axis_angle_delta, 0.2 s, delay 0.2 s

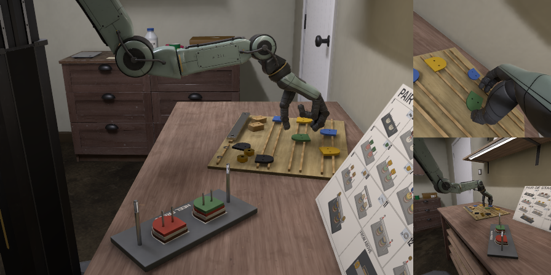R 683 238 63, 0 0 -100, 98 22 0, 61, tips 19 16 149, 31 96 150, 8 97 150, -13 48 80. Base. Camera 737 -925 452, -27 90 -35, 96 28 -2

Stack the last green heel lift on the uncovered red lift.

position: 0.0 0.0 -0.4; rotation: -0.09 0.10 0.99 0.5; gripper: 6.2; thumb: 0.0 0.0 0.0; index: 0.0 0.0 0.0; middle: 0.0 0.0 0.0; ring: 0.0 0.0 0.0
base: 0.0 0.0 0.0
